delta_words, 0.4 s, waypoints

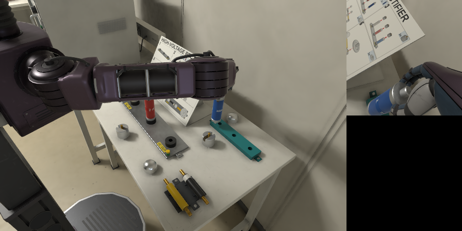R 185 527 729, 0 100 0, 35 0 94, 38, tips 12 15 104, 20 65 106, 6 66 105, -8 35 48, -18 34 43. Base. Camera 701, 0 66 76, 100 1 0

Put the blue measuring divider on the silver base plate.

R left 131 up 25 near 68 ccw 26 close 15t501515497i499493499m500492498r500500500l500500500
